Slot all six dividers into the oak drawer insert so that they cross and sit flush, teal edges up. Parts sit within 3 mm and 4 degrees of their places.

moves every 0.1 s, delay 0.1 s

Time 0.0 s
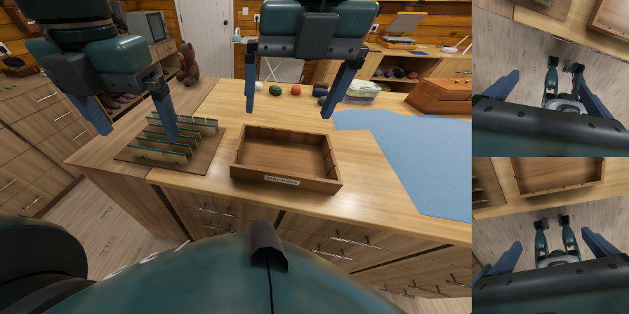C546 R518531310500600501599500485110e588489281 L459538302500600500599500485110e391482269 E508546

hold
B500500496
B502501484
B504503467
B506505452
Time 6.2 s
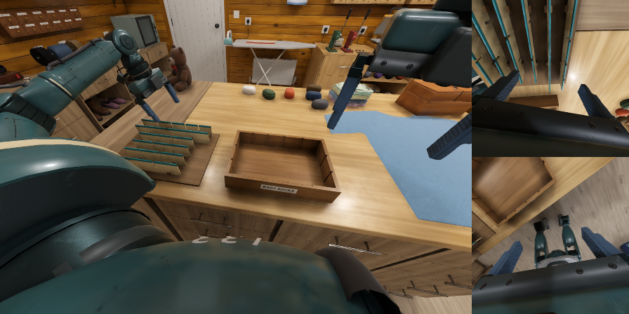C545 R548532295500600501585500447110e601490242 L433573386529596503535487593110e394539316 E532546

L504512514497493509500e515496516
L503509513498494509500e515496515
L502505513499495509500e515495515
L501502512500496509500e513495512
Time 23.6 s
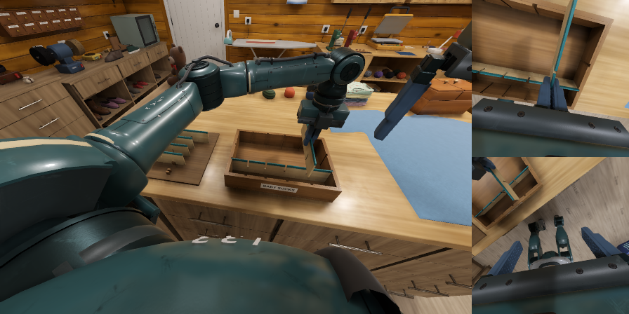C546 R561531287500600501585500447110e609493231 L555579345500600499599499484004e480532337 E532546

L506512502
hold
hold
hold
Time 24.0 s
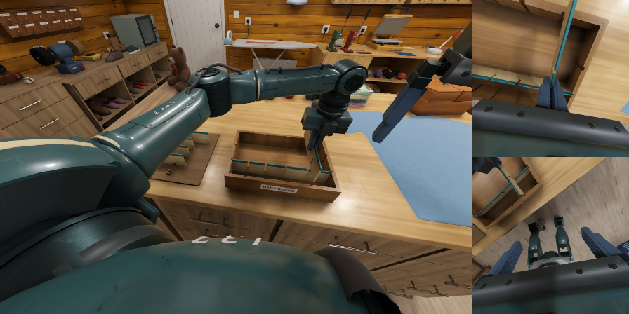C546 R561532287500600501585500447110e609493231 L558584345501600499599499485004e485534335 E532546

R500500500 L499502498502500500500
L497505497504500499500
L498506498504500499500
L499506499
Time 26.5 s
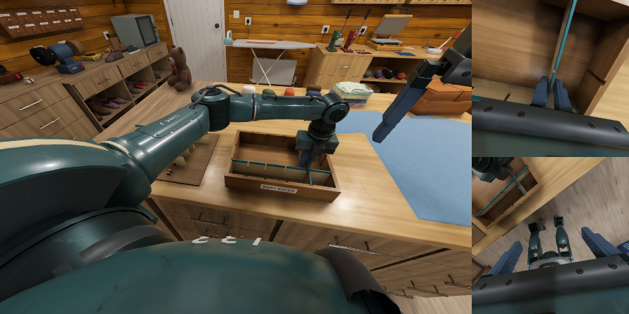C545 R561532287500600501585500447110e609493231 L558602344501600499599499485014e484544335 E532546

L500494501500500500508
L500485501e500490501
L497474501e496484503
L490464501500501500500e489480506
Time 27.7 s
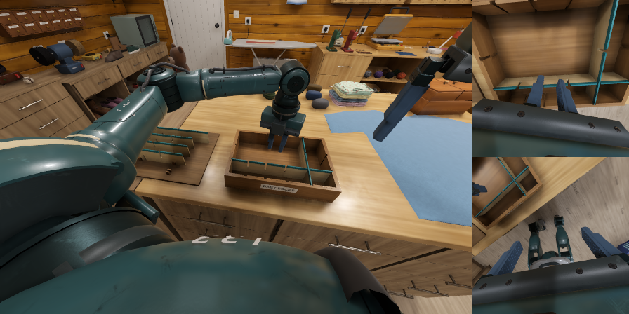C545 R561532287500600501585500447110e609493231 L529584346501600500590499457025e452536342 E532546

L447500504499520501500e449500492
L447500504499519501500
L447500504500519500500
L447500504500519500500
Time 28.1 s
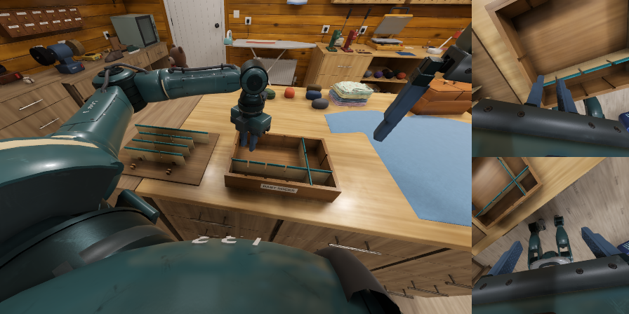C545 R561532287500600501585500447110e609493231 L504584348501600500573499431025e431535339 E532546

L448500504499519501500
L448500504499519501500
L448500504500519501500
L447499504500519500500
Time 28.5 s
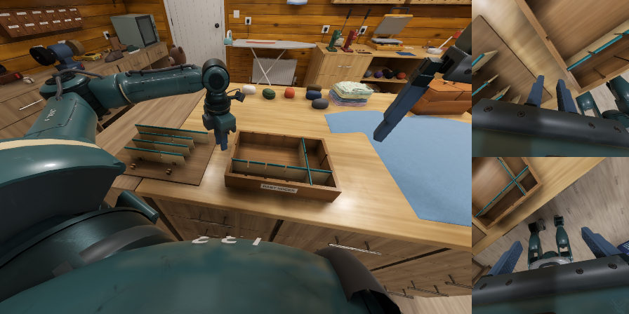C545 R561532287500600501585500447110e609493231 L482584349501600499551499414025e411536330 E532546

L447499504500520500500
L447500504500520501500
L448500504500519501500
L448500504500519500500
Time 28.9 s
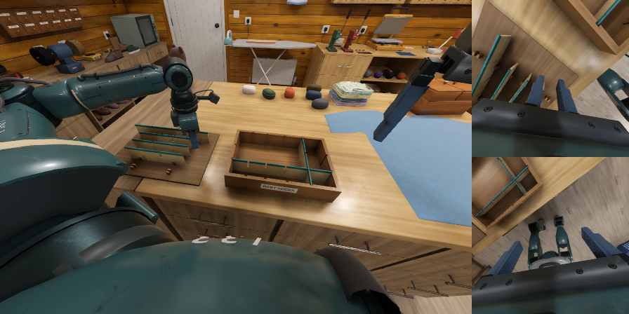C545 R561532287500600501585500447110e609493231 L460584351501600500526500403025e394535317 E532546

L448500504500519500500
L447500504500519500500
L448503505500517500500e483500469
L450507504500514500500e486502472
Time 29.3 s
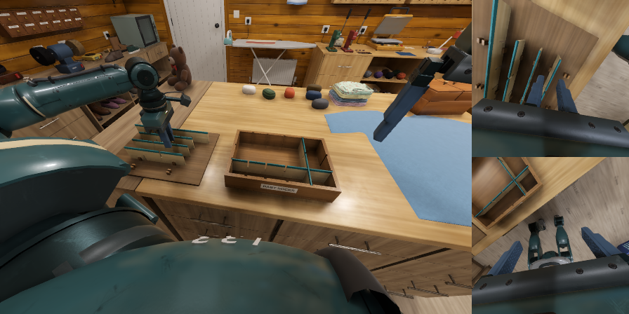C545 R561532287500600501585500447110e609493231 L438584352501600500499500400025e384534301 E532546

L460511503500509501500
L475514502500505501500
L489513501
hold
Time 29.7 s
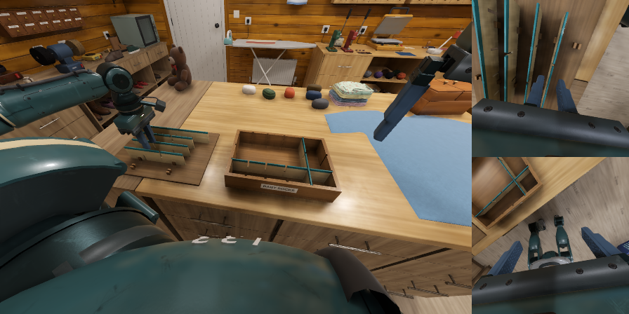C545 R561531287500600501585500447110e609493231 L422588353501600500485500401025e379534292 E532546

hold
hold
L500506500
L500513500
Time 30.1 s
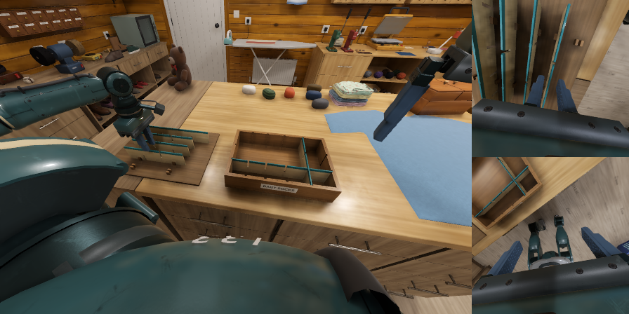C545 R561532287500600501585500447110e609493231 L421589353501600500485500401025e379534292 E532546

L500519500
L500520500499500500494
L500518500
L500515500
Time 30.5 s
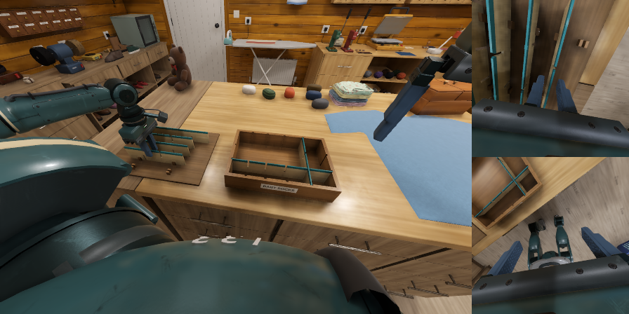C545 R561532287500600501585500447110e609493231 L420597353500600499485499401020e379534292 E532546

hold
L500503500
L500500500
L500500500500500499482
hold
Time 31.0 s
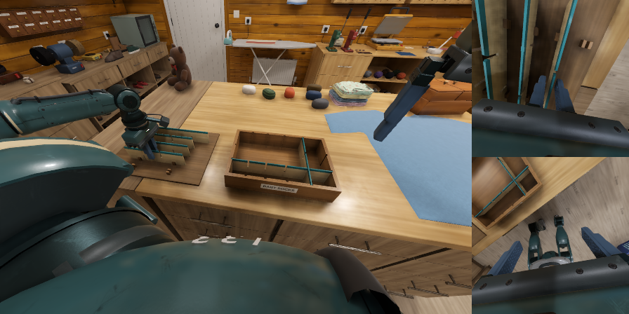C545 R561532287500600501585500447110e609493231 L420600353500600499485499401019e380533293 E532546

hold
hold
hold
hold
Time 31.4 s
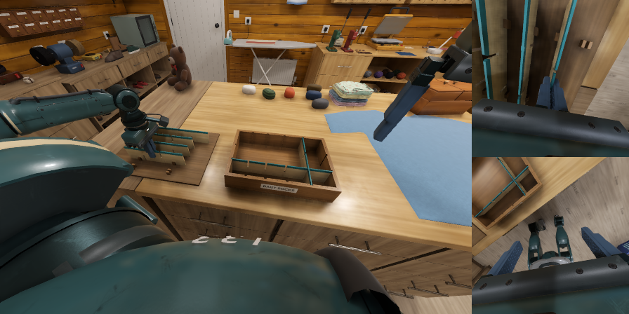C545 R561532287500600501585500447110e609493231 L420600353501600499485500401003e379533293 E532546

L500490500
L500478500
L500464501501500501500
L502455500500499501500e499504500
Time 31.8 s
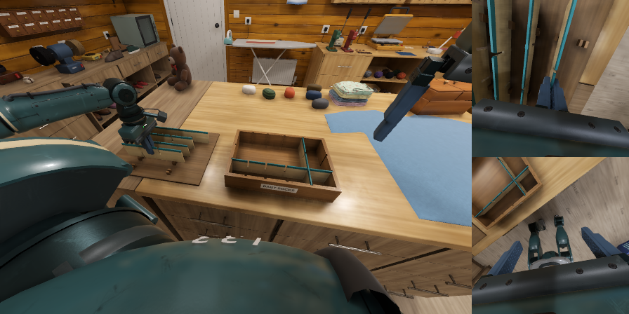C546 R561532287500600501585500447110e609493231 L420596353501600500485500401003e379533292 E532546

L513454500500497500500
L527460499500493500500
L540475498500488501500
L547488498500483500500
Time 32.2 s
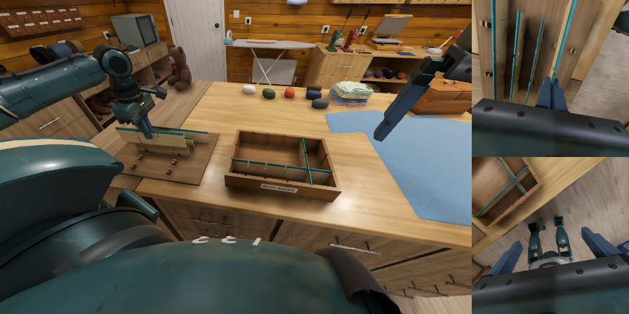C545 R561531287500600501585500447110e609493231 L426578353501600500489500401003e381534295 E532546

L549497498500481500500
L549500498500480500500
L548501497500480500500
L548501497500480499500
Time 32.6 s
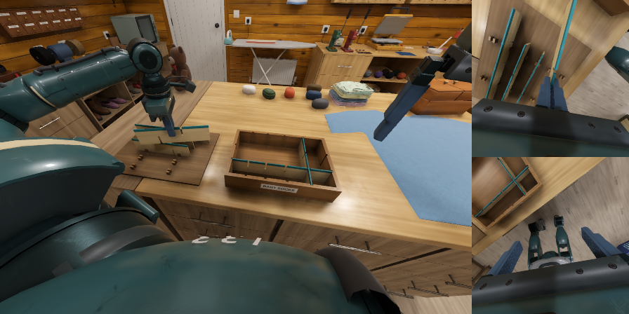C545 R561531287500600501585500447110e609493231 L448575352500600500518500402003e388534308 E532546

L548501497500480499500
L548501498500480500500e531499530
L548500498500480500500e534497530
Re500498500 L548500498501480500500e535497528
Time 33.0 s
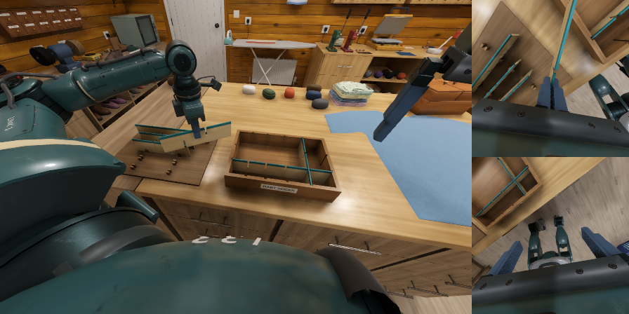C545 R561532287500600501585500447110e609493231 L466576351500600499542499409003e399535322 E532546

L548501497500480500500
L548500498500480499500
L548500498500480499500
L548500498501480499500
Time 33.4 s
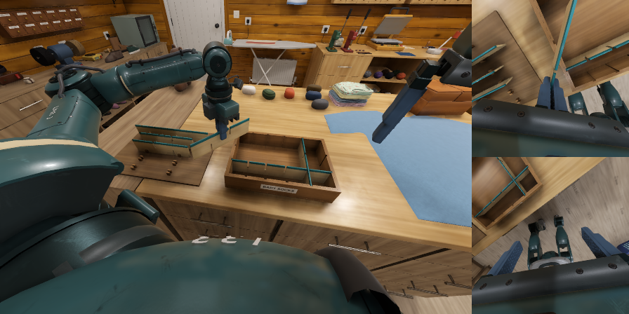C545 R561532287500600501585500447110e609493231 L486577351500600499566499425003e415535333 E532546

L548501498500481500500e543496515
L548501498500481500500
L548500498501480499500
L548500497501480499500
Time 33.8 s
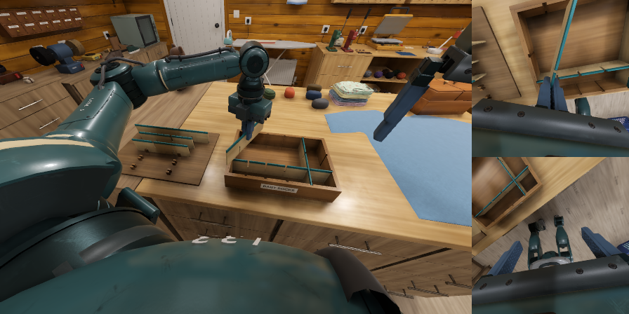C546 R561532287500600501585500447110e609493231 L508576350500600499586499449003e434533340 E532546

L548501497500480499500
L548502498500481499500
L548506498501483499500
L546510498501487499500
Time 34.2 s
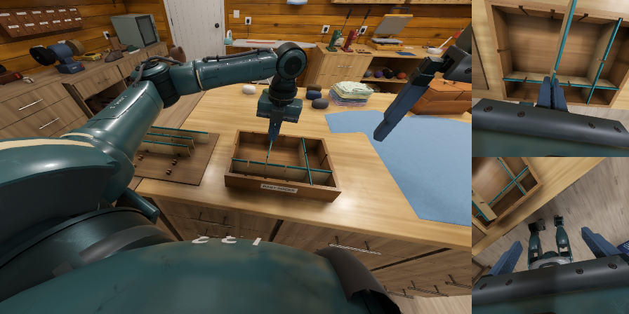C545 R561532287500600501585500447110e609493231 L528577349501600499597499475003e453533342 E532546

L533514498500492500500e532503496
L518516499e516503497
L506511500
hold
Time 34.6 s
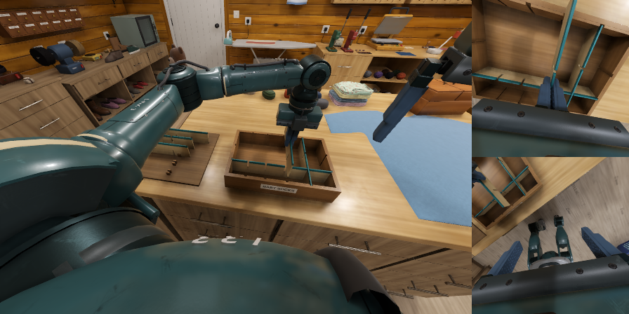C545 R561532287500600501585500447110e609492231 L540583349500600499599499485003e467534341 E532546

hold
hold
L499500498503500499500
L499501495505500499500
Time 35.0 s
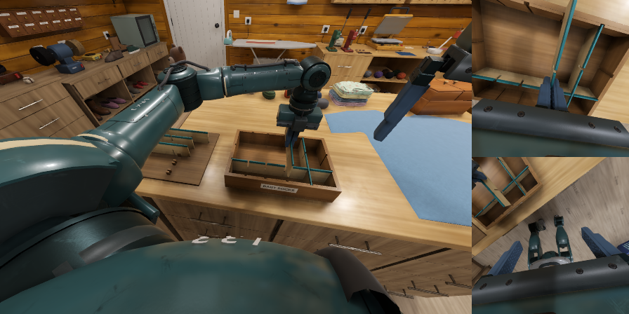C545 R561532287500600501585500447110e609493231 L540583349501600499599499485003e467534341 E532546

L499502496
L500503498
L500505500
L500506500
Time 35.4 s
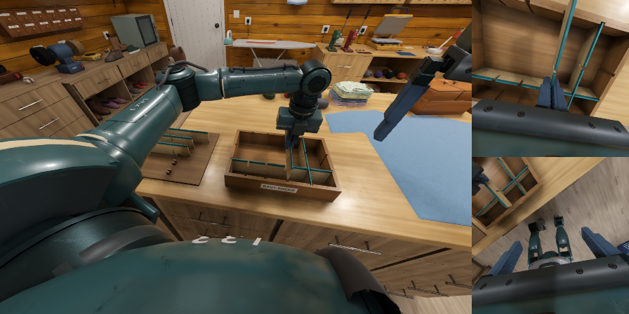C545 R561532287500600501585500447110e609493231 L540584347501600503599499485003e466535341 E532546

L500506498
L500506497
L500506498
L500507499
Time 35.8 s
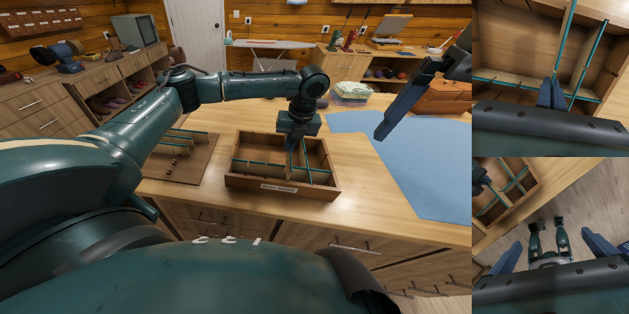C545 R561532287500600501585500447110e609493231 L540586347501600503599499485003e466536341 E532546

L500510500498500500500
L500512500497500500500
L500514500497500500500
L500515500498500501500
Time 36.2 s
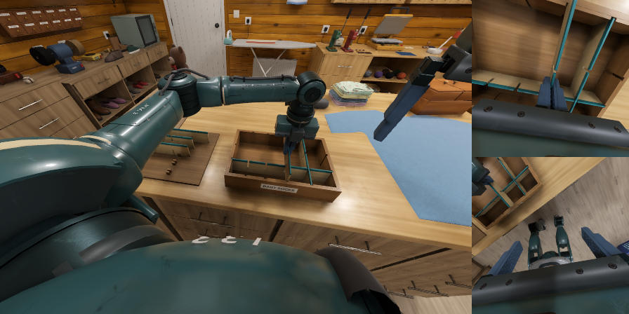C546 R561532287500600501585500447110e609493231 L540591347502600501599499485003e466538341 E532546

L500516500
L500516500
L500515500
L501513500
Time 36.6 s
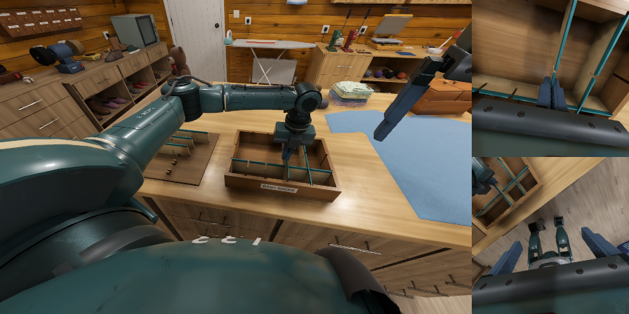C545 R561532287500600501585500447110e609493231 L540597347500600500599500485003e466541341 E532546

L501509499
L501506499
hold
hold
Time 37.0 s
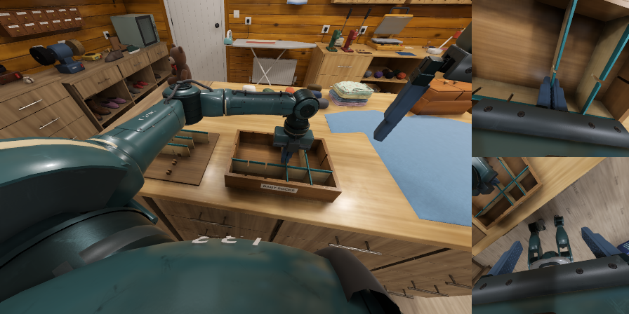C545 R561532287500600501585500447110e609493231 L540601347500600500599500485003e466543341 E532546

hold
L501501500500500499513
hold
hold
hold
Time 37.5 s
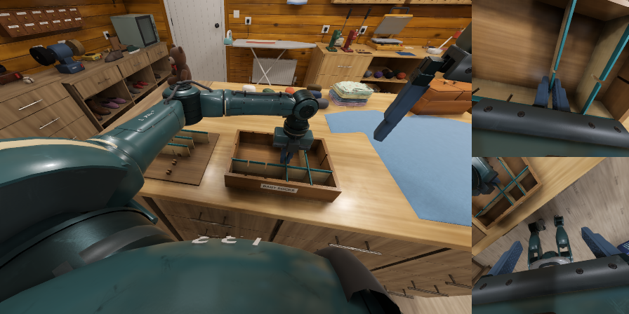C545 R561532287500600501585500447110e609493231 L540601347501600500599499485009e466544341 E532546

L499494500500500500508
L499484500
L495472501500499500500e496485502
L487462502500498500500e488479504
